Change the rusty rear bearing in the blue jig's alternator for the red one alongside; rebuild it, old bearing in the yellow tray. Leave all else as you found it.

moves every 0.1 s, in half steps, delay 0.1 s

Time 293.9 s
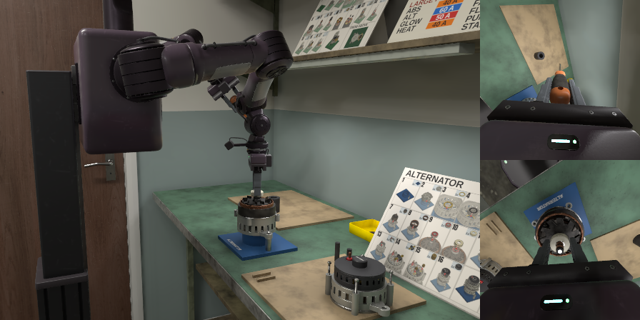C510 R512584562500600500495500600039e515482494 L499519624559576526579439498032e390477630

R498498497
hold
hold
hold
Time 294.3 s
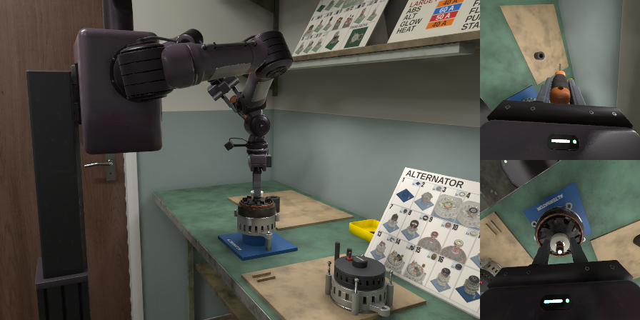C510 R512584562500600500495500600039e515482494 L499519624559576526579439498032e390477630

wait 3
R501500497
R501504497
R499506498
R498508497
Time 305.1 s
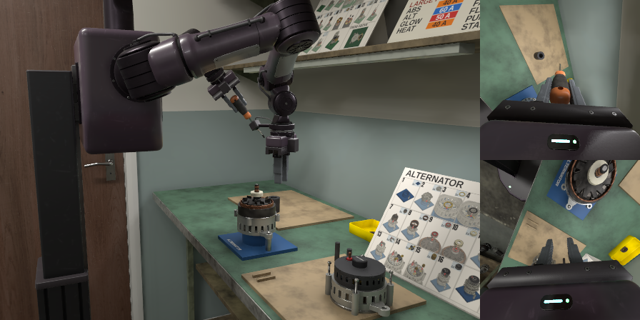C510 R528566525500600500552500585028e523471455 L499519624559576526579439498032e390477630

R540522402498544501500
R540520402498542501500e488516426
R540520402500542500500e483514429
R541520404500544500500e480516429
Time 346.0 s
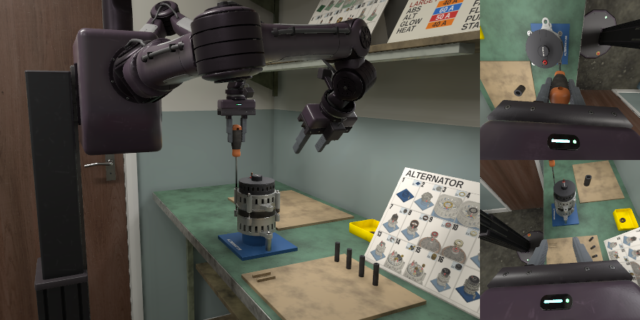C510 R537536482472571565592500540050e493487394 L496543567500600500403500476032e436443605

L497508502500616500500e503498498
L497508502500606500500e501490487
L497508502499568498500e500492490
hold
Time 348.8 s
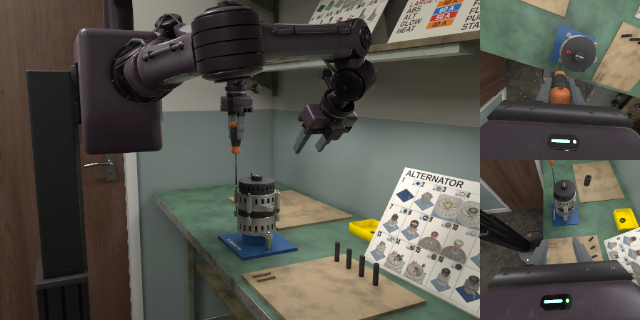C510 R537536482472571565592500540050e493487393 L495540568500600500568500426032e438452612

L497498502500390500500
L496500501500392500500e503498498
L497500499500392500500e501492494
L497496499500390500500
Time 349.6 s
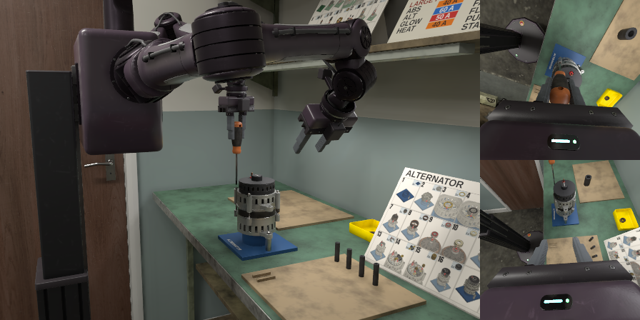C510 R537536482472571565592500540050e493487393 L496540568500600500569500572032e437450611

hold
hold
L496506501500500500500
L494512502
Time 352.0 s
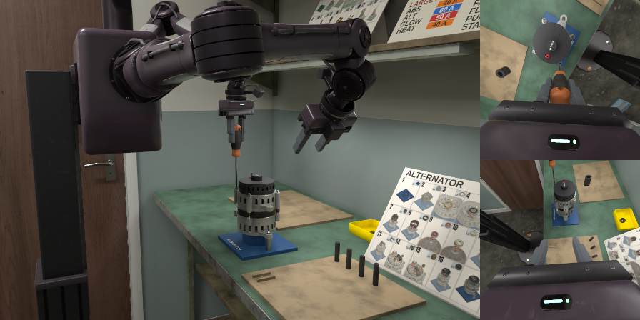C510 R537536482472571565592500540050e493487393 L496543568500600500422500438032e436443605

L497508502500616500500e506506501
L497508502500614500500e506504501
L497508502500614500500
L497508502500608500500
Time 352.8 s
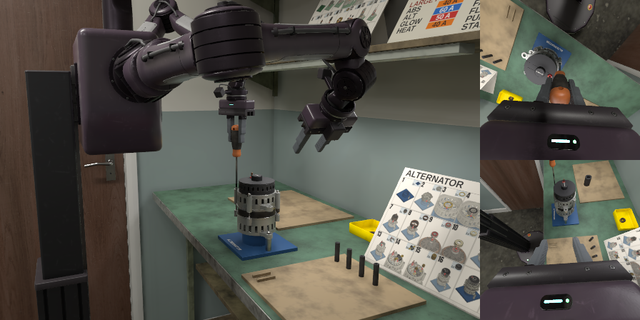C510 R537536482472571565592500540050e493487394 L496543568500600500424500565032e435441603

L496498501500494500500
L496488501500486500500
L497484502500474500500
L496486501502460499500
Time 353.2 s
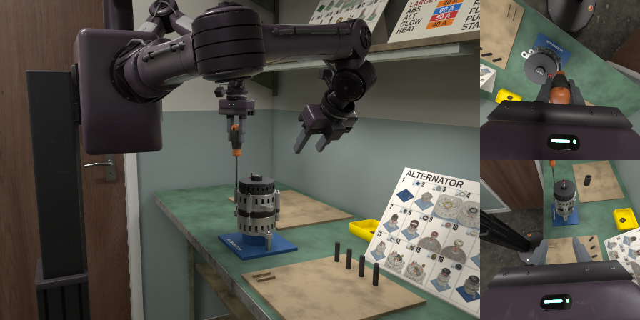C510 R537536482472571565592500540050e493487393 L496543568500600500422500563032e435441603

L496492501500432500500
L497496499499406498500e508514512
L498500501499394498500
L497500502500392500500
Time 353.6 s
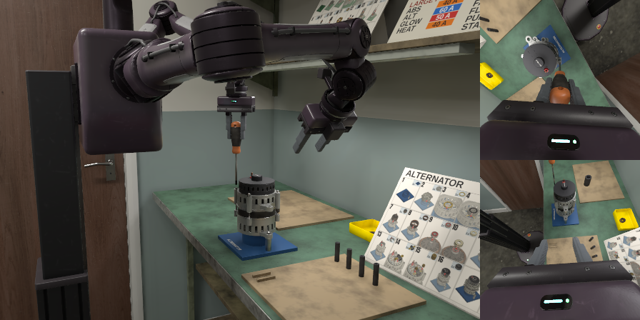C510 R537536482472571565592500540050e493487393 L495540568500600500401500517032e435443606

L497500502500390500500
L497498499502390499500e510516508
L497498499500392500500
L496498501500392500500
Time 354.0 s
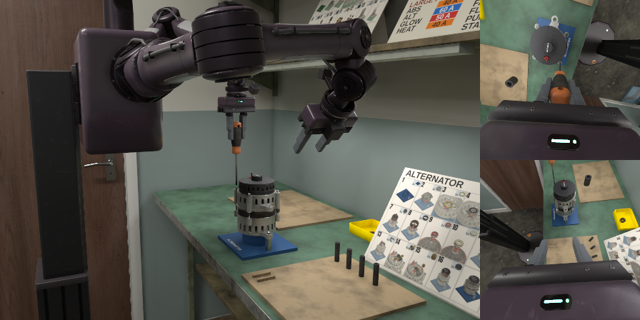C510 R537536482472571565592500540050e493487393 L496540568500600500421500438032e436447609

L495498503500392500500e508516509
L497500502500392500500
L497500499502390499500
L496500501502392499500e502498496
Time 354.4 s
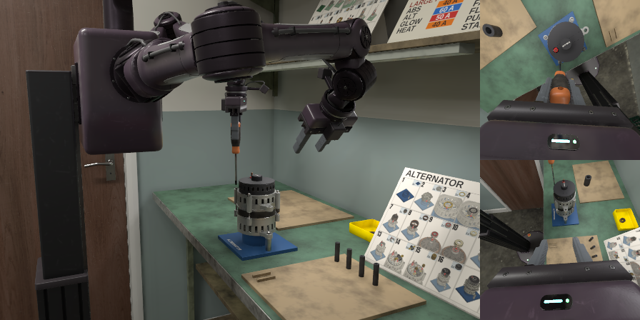C510 R537536482472571565592500540050e493487393 L496540568500600500492500400032e437451611

L496498501500392500500e498492494
L496496501500390500500
L496498501500390500500e506502501
L498500501499392498500e502494496
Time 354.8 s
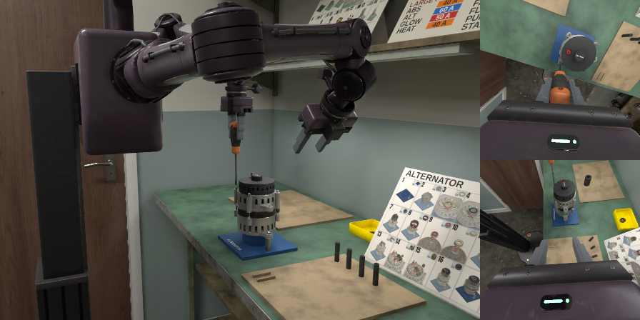C510 R537536482472571565592500540050e493487393 L495540568500600500568501427032e438452612

L498500501500392500500
L496500501500392500500e503502498
L496498501500390500500e501494494
L496496501500390500500
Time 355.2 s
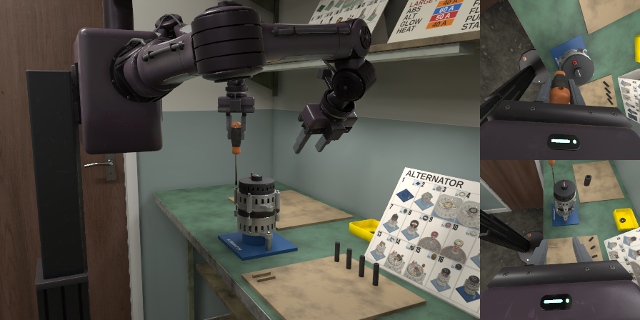C510 R537536482472571565592500540050e493487393 L496541568500600500600500500032e438451612

L496498501500392500500e503500498
L497500499500400500500e502494492
L497498499500436500500
hold
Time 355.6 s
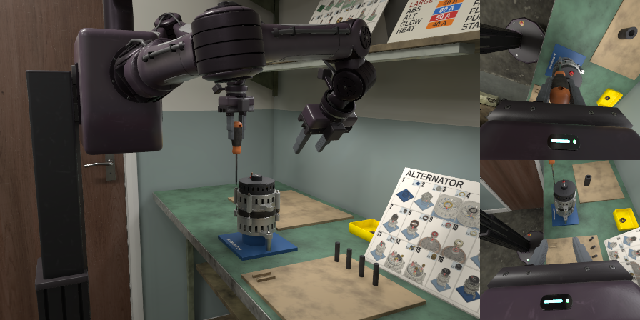C510 R537536482472571565592500540050e493487393 L496540568500600500569500572032e437451611

hold
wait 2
L497500502
L495500503500498500500
hold
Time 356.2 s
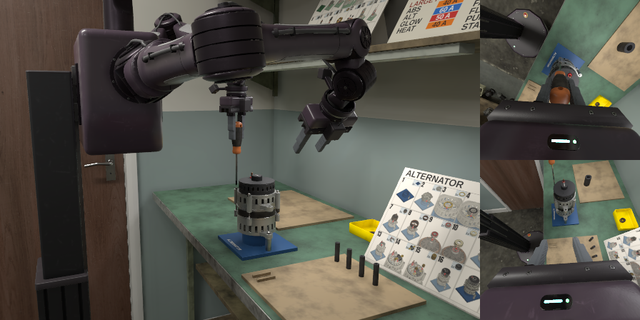C510 R537536482472571565592500540050e493487393 L496540568500600500562500579032e437451611

hold
hold
L496504501
L496512501
L497514502
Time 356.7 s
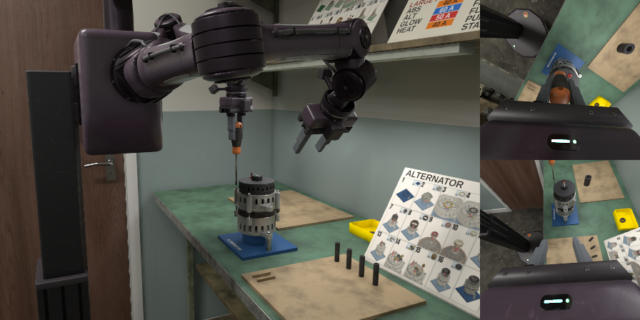C510 R537536482472571565592500540050e493487393 L495541568499600500561500579032e437451612

L497512502500508500500
L496508501500548500500e504492492
L496508501500592500500e504484488
L497508502500612500500e503484486
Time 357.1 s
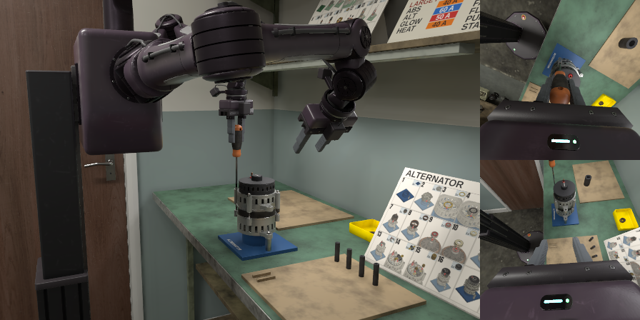C510 R537536482472571565592500540050e493487393 L495543568500600500572500569032e438451611

L497508502500616500500e503486486
L497508502500616500500e501486484
L497508502500614500500e501484484
L496508501500614500500e502484482
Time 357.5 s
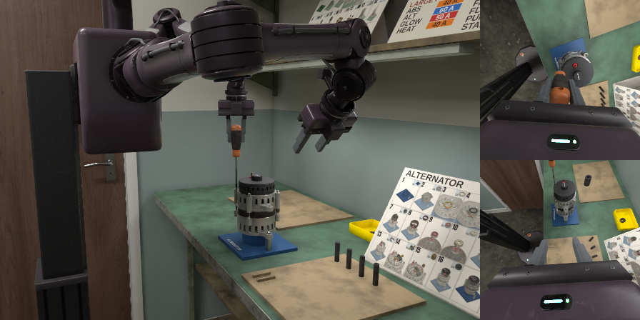C510 R537536482472571565592500540050e493487393 L496543568500600500600500491032e437447609

L496508501500616500500e502484482
L496508501500616500500e504492488
L496508501500616500500e506502498
L497508502500616500500e508502497
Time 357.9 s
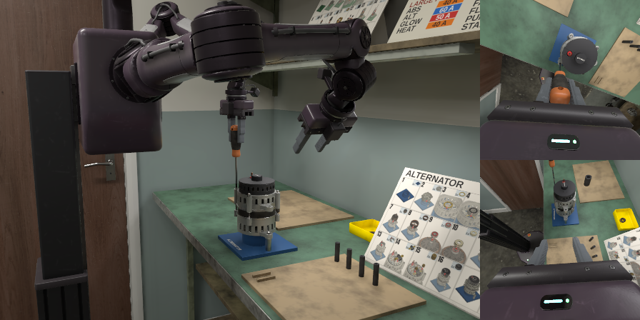C510 R537536482472571565592500540050e493487393 L496543568500600500558500418032e436443606

L495508503500614500500e508506502
L495508503500614500500
L497508502500616500500e507502495
L497508502500616500500e508504497
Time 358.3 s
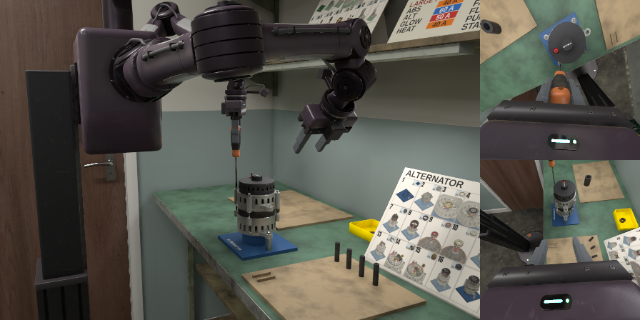C510 R537536482472571565592500540050e493486393 L496543568500600500475500403032e436443606

L497508502500616500500e508502497
L497508502500616500500e507504500
L497508502500614500500e507500495
L497508502500614500500e508506502
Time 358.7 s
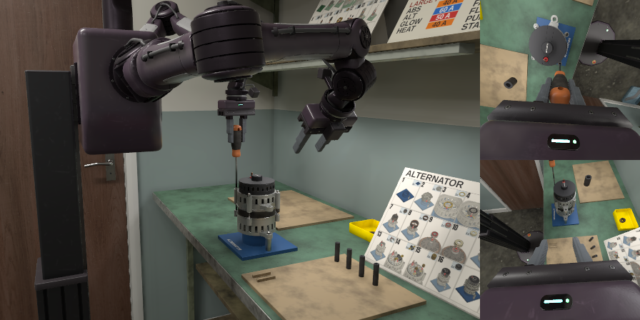C510 R537536482472571565592500540050e493487393 L496543568500600500415500447032e436443605

L497508502502616499500e507504500
L497508502500616500500e504492488
L497508502500608500500
L497508502502568499500
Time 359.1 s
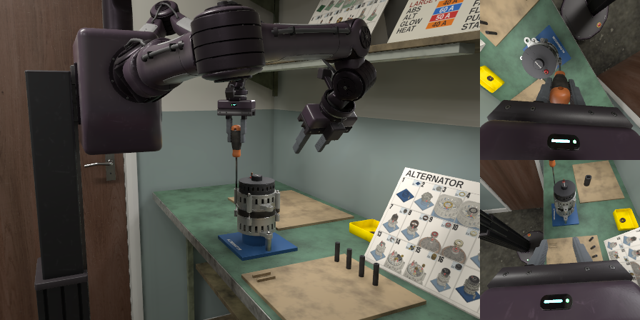C510 R537536482472571565592500540050e493487394 L496543568500600500408500540032e436442604

L497508502502524499500
hold
hold
L497498502500494500500
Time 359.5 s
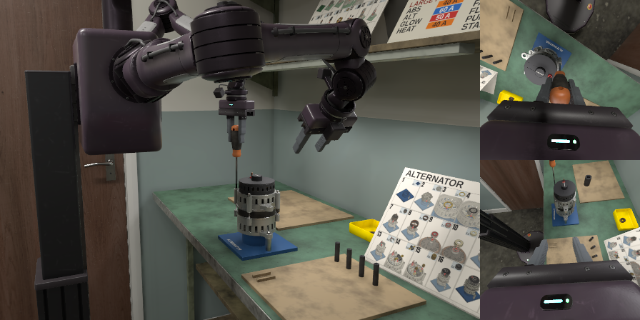C510 R537536482472571565592500540050e494487394 L496543568500600500424500565032e435441603

L497490502500486500500
L497484502500476500500
L496486501502460499500
L494492499502430499500
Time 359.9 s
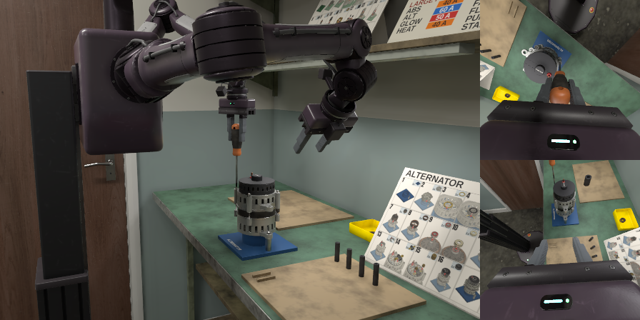C510 R537536482472571565592500540050e493487393 L496542568499600500420500560032e434441603

L496496501499406498500
L498498501499394498500e507516514
L499500503500392500500
L497500502500392500500
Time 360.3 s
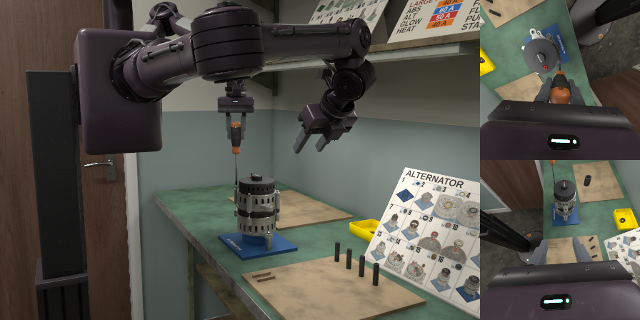C510 R537536482472571565592500540050e493487393 L495540568500600500400500496032e435444606

L496498501500392500500
L496498501500392500500e508516509
L496498501500392500500
L496500501502392499500
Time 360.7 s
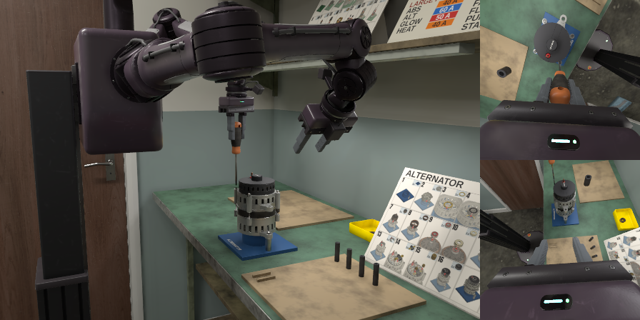C510 R537536482472571565592500540050e493487393 L496541568500600500435500424032e436448609

L496500501502390499500e508516509
L497500502500390500500
L497498499499392498500e504504499
L496498501500392500500e501494494
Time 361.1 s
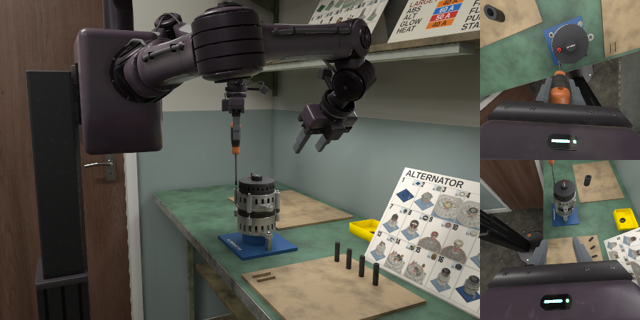C510 R537536482472571565592500540050e493487393 L496541568500600500513500401032e438451612

L496498501500392500500
L496500501500390500500e507508503
L497500502500390500500e504496495
L498498501500392500500
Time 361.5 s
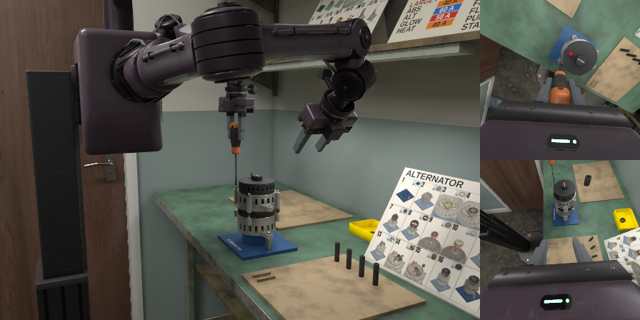C510 R537536482472571565592500540050e493487393 L495541568500600500575500434032e437452612

L497498499500392500500e504504499
L496498501500390500500e503494493
L496498501500392500500
L496498501500392500500e506504501
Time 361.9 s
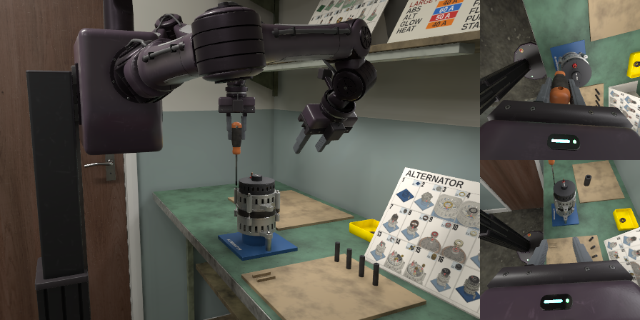C510 R537536482472571565592500540050e493487393 L496541568500600500599500511032e437451612

L497500502500398500500e502492492
L497500502500438500500
L496498501500478500500
hold
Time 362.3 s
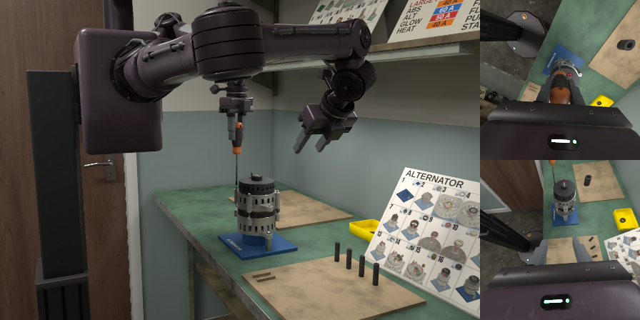C510 R537536482472571565592500540050e493487393 L496541568500600500563500578032e437451611

hold
L497506502
L496512501
L496514501
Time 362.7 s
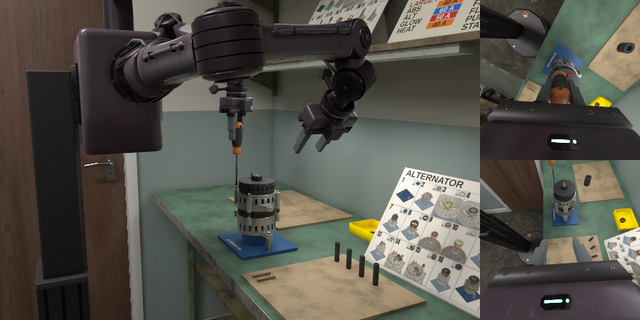C510 R537536482472571565592500540050e493487393 L495541568500600500562500579032e438451611

L497512502500506500500
L496508501500538500500
L496508501500572500500e502490492
L497508502500588500500e501484487
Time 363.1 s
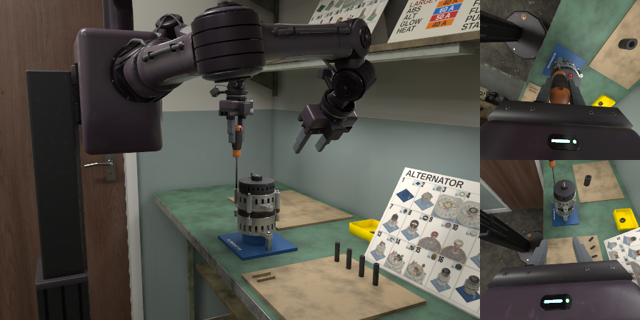C510 R537536482472571565592500540050e493487393 L495543568500600500571500571032e438452611

L497508502500590500500e500488490
L497508502500590500500e502488489
L497508502500586500500e502490489
L497508502500554500500e503496493
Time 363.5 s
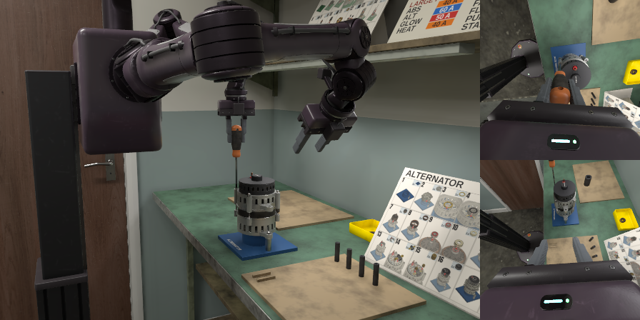C510 R537536482472571565592500540050e493487393 L495543568500600500599500512032e437448609

L497508502500520500500e505500497
hold
hold
L497508502500522500500
